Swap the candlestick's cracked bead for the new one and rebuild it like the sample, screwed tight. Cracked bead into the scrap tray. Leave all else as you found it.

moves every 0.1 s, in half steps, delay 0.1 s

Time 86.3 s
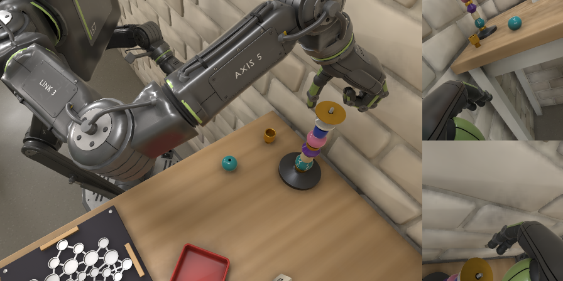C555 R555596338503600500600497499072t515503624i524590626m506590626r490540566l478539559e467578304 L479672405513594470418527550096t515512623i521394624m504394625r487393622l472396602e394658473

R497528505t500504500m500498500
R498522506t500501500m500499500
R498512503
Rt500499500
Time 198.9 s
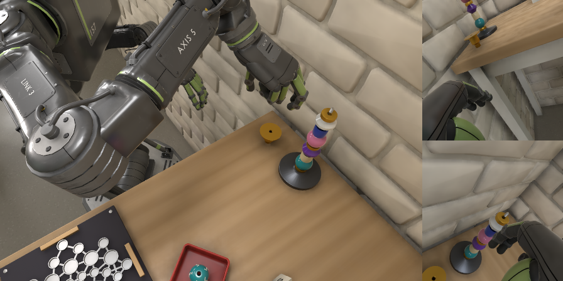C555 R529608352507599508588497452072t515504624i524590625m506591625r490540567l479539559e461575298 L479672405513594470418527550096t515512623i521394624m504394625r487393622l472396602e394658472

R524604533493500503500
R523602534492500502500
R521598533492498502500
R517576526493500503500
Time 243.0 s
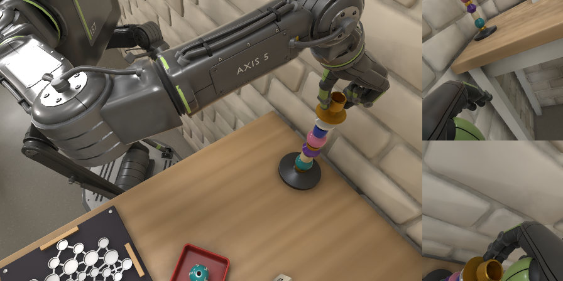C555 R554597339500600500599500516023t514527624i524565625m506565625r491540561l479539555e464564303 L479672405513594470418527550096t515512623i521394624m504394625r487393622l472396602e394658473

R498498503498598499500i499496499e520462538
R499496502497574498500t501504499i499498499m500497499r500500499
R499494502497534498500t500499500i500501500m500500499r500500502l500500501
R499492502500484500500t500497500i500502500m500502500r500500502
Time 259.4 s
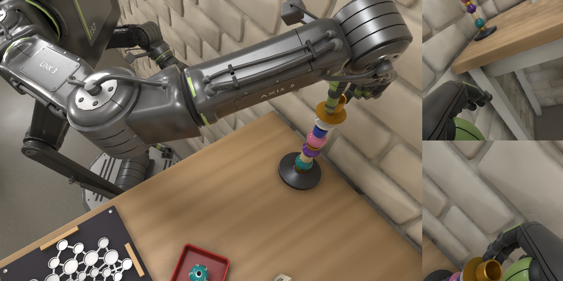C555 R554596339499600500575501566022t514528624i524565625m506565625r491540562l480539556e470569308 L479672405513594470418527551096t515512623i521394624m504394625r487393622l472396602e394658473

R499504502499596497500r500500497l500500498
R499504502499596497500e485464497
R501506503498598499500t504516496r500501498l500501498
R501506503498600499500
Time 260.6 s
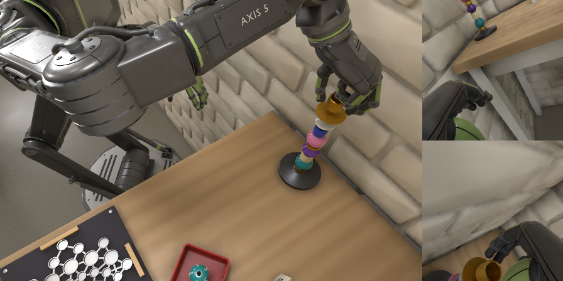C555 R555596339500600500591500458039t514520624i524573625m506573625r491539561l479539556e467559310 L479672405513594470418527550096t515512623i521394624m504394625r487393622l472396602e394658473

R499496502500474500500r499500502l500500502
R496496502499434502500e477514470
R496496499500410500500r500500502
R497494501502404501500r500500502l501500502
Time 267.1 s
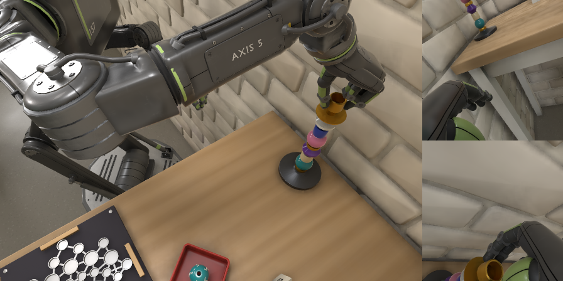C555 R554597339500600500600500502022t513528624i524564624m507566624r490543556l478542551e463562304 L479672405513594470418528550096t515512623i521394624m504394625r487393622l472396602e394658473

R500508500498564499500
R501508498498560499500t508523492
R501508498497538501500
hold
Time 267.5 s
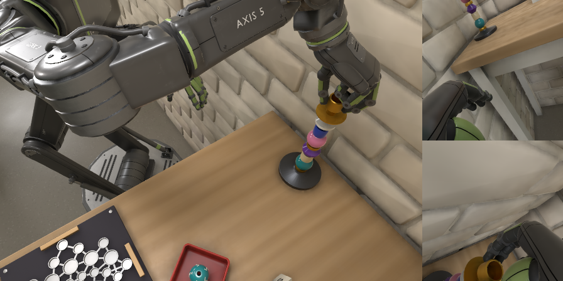C555 R554597339501600500592499460022t513528624i524564624m507566625r490543556l478542551e466558309 L479672405513594470418528550096t515512623i521394624m504394625r487393622l472396602e394658473

hold
R499500497500496500500
R498494499500490500500t505517495i499493498m499492497
R500494500500492500500t501506498i499497499m500497499
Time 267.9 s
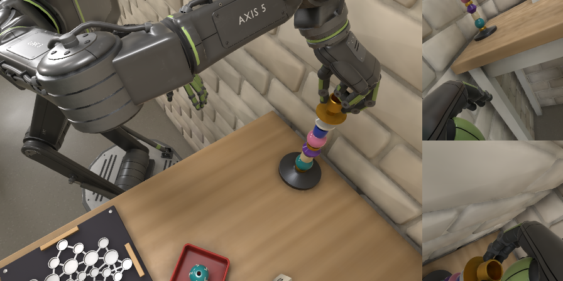C555 R554597339500600500592500461022t515528624i524565624m506566625r490543556l478542551e467558309 L479672405513594470418527550096t515512623i521394624m504394625r487393622l472396602e394658473

R500494500t499499500i500501500m500501500
Rt499497500i500503500m501504500
Rt499496500i500505500m500506500
Rt500491500i500510501m500509501r500498504l500498504
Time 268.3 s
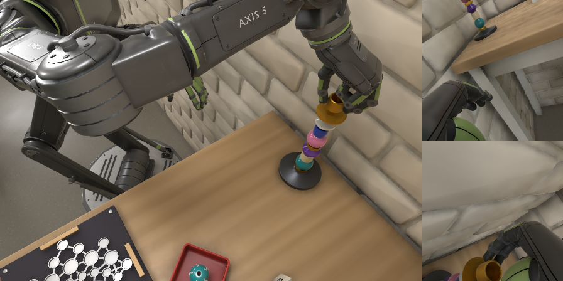C555 R555597339500600500593500463027t515525624i524566624m506567625r490543556l478542551e466558309 L479672405513594470418527550096t515512623i521394624m504394625r487393622l472396602e394658473

Ri500508501l500499503
Rt501495500r500498507l501498506
Rm500501500r500500504
R496492502500498500500t500494500i500507500m500507500r500500504l500500503e496488502
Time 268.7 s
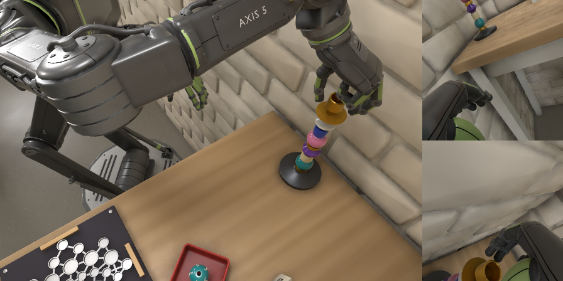C555 R555596339500600500593500463044t515517624i524575625m506576625r490541562l478539556e466558309 L479672405513594470418527550096t515512623i521394624m504394625r487393622l472396602e394658473

R493476503500492500500t500492500i500509500m500508500l500500502e493486500
R487460506498486499500r500500502
R467448507500478500500t500485500i500515500m500515500r500500502
R443448510500472500500t500478499i500519500m500523500l501500501
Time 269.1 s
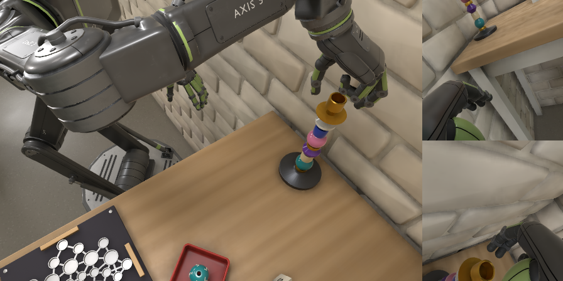C555 R553591339500600500595500470060t515509624i524584625m507584626r490541565l478539559e464555308 L479672405513594470418527550096t515512623i521394624m504394625r487393622l472396602e394658473

R419466513500474500500r500499501
R403486515499478502500i499508499
R402494516499482502500i500504498e441504455
R412496516502484501500i500503499e445504463
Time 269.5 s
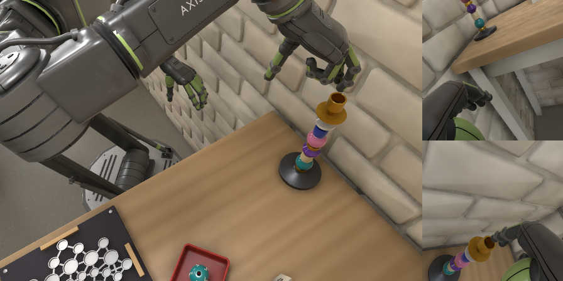C555 R535585341501600499599499488096t515488623i524604625m507606626r490540566l479539559e454555299 L479672405513594470418527551096t515512623i521394624m504394625r487393622l472396602e394658473

R433496513502488501500
R457498510501492503500
R481498507
hold
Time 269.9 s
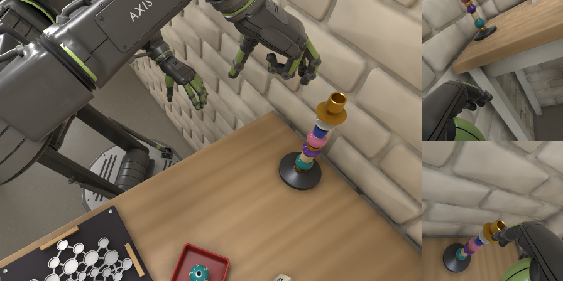C555 R523585343500600500600499496096t515488623i524605624m507606626r490540566l479539559e445556293 L479672405513594470418527550096t515512623i521394624m504394625r487393622l472396602e394658473

R501498503500500500500
hold
hold
hold
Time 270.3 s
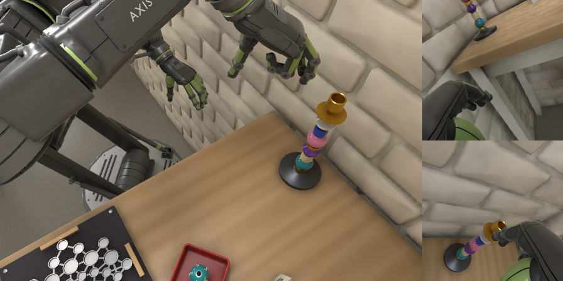C555 R522585343500600500600500497096t515488623i524606624m507606626r490540566l479539559e445556293 L479672405513594470418527550096t515512623i521394624m504394625r487393622l472396602e394658473

hold
hold
hold
hold
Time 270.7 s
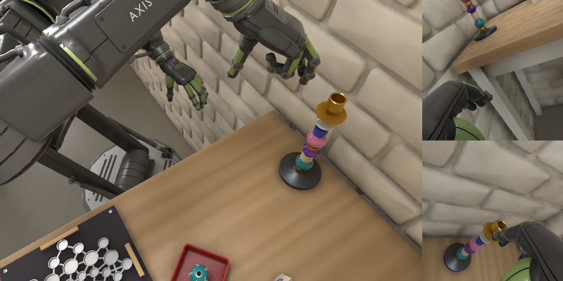C555 R522585343500600500600500496096t515488623i524606624m507606626r490540566l479539559e445556293 L479672405513594470418527550096t515512623i521394624m504394625r487393622l472396602e394658473

hold
hold
hold
hold
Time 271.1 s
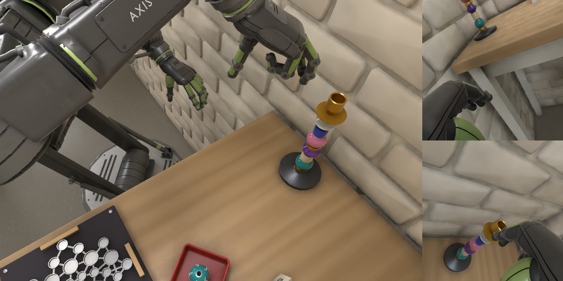C555 R522585343500600500600500496096t515488623i524606624m507606626r490540566l479539559e445556293 L479672405513594470418527550096t515512623i521394624m504394625r487393622l472396602e394658473

done
